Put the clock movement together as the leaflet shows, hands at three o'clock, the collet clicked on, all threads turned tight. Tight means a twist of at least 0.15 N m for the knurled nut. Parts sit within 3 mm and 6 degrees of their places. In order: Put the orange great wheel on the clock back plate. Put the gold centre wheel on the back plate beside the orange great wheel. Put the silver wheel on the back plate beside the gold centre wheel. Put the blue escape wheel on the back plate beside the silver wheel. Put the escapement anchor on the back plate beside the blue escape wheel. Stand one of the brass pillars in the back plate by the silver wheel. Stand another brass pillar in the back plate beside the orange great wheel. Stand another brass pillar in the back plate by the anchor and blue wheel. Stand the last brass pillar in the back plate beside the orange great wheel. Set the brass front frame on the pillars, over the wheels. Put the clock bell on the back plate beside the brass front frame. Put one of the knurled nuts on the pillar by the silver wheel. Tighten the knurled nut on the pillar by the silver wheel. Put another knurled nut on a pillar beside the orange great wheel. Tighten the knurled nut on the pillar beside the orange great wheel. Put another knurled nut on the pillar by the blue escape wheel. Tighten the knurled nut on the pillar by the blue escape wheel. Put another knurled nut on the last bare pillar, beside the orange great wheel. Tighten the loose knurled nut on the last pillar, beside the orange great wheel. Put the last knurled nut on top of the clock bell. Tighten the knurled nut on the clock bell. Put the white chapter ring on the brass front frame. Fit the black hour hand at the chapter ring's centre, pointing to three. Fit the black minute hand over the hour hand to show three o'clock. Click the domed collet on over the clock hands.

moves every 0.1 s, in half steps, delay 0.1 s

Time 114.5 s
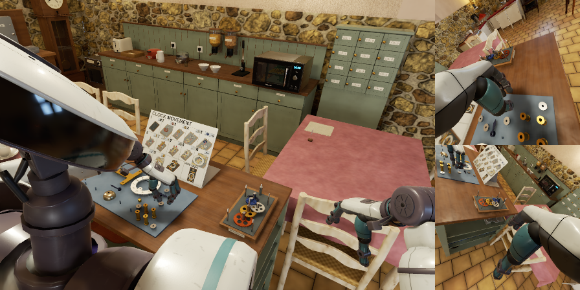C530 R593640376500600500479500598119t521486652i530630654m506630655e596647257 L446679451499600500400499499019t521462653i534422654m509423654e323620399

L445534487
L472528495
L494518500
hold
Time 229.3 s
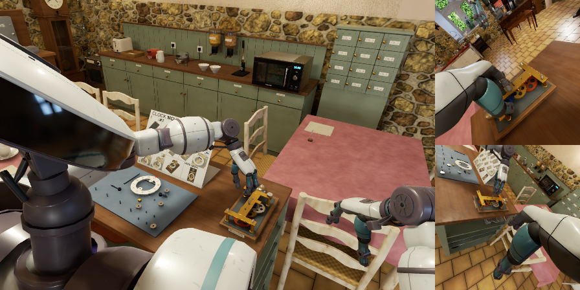C530 R593640376500600500479500598119t521486652i530630654m506630655e596647257 L525673467504600499429503571031t521468653i534416654m509417655e415608431

L395498500498510501500e406502506
L392506499496510501500e412506502
L393504501496510501500e413502500
L393500503499510502500
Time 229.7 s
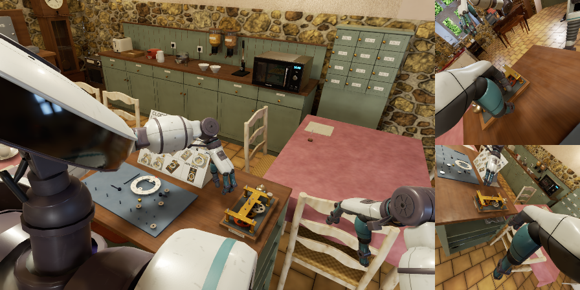C530 R593640376500600500479500598119t521486652i530630654m506630655e596647257 L503673467504600498434504575031t521468653i534416654m509417655e395608432

L395502500499510502500
L395500500498508501500e419498490
L393502501498508501500e420494488
L393504501498510501500e424494485
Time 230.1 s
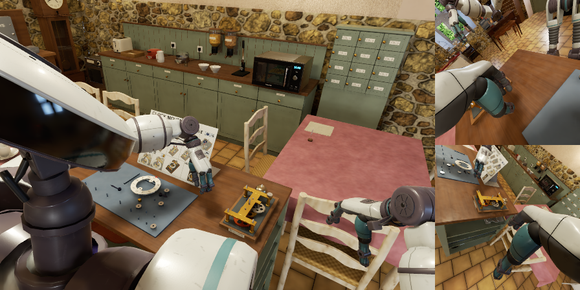C530 R593640376500600500479500598119t521486652i530630654m506630655e596647257 L481673467504600498439504579031t521468653i534416654m509417655e376607430

L395516500499510502500e430502483
L399532501499508502500e435508482
L403546500498508501500e443514480
L407552501498508501500e449516478
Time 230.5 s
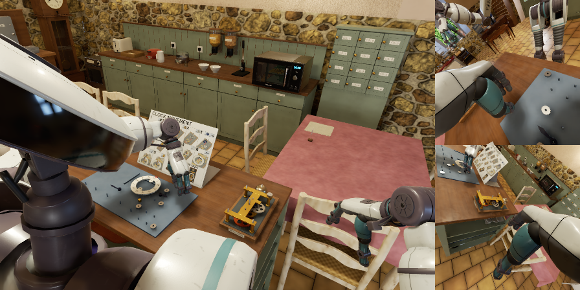C530 R593640376500600500479500598119t521486652i530630654m506630655e596647257 L459679467503600498445504583031t521468653i534416654m509417655e361609425

L414558502499508502500e458516480
L425564499499508502500e468518481
L451550500
L477532500
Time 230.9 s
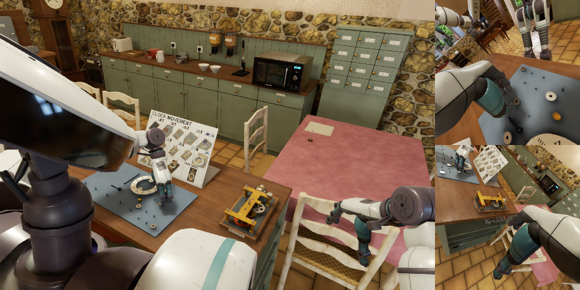C530 R593640376500600500479500598119t521486652i530630654m506630655e597647257 L444691467503600497449504586031t521468653i534416654m509417655e354612421

L494518500
hold
hold
hold
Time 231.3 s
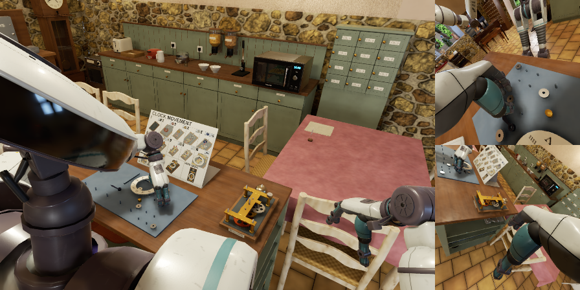C530 R593640376500600500479500598119t521486652i530630654m506630655e597647257 L443693467502600497449504586031t521468653i534416654m509417655e354613421

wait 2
L502508499
L502516499
L501520498
L500518500t500498500i500501500m500502500
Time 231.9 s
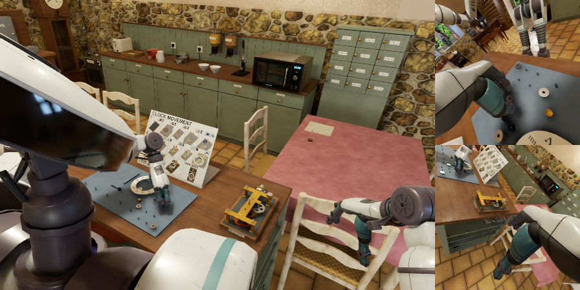C530 R593640376500600500479500598119t521486652i530630654m506630655e597647257 L443695467502600497449504586031t521468653i534416654m509417655e355615421

Lt500495500i500505500m500506500
hold
Lt500496500i500505500m500506500
L500502500t500496500i500505500m500506500
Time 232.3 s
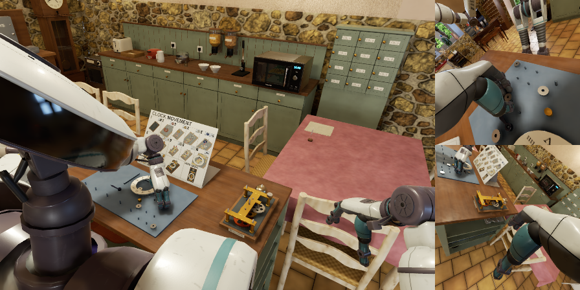C530 R593640376500600500479500598119t521486652i530630654m506630655e596647257 L443697467502600497449504586022t521464653i534420655m509422655e355615421

Lt500496500i500505500m500506500
Lt500496500i500505500m500506500
Lt499500500i500505500m500501500
Lt500497499i499501500m500502499
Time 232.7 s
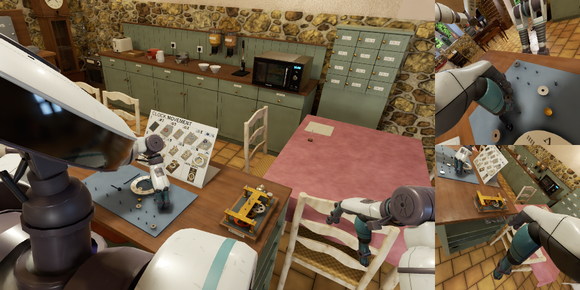C530 R593640376500600500479500598119t521486652i530630654m506630655e596647257 L443697467502600497449504586016t522462654i534425655m509427655e355615421

Lt500492498i499502499m499504498
Lt501487497i499503498m499506497
Lt501487496i499505498m499506497
Lt501487496m500506497
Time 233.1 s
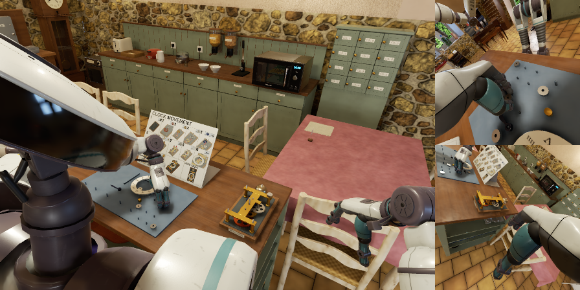C530 R593640376500600500479500598119t521486652i530630654m506630655e596647257 L443697467502600497449504586013t522461653i534426654m509428655e355615421

L499496498
L501486498t500488497
L510464497500496500500i499506498
L521446493500488500500e486474502
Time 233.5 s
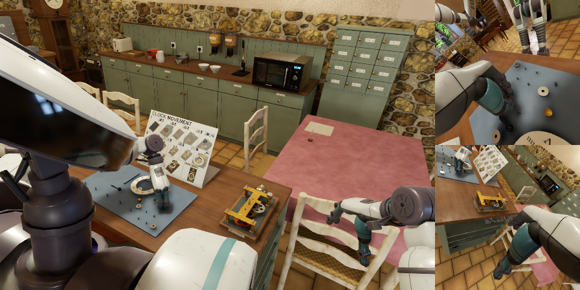C530 R593640376500600500479500598119t521486652i530630654m506630655e597647257 L443695467502600497449504586013t522460653i534426654m509428654e354614421

L543434483501472502500e480470501
L565430473501458502500e477474498
L578430467500450500500e478478495
L582432466499448498500e483478496
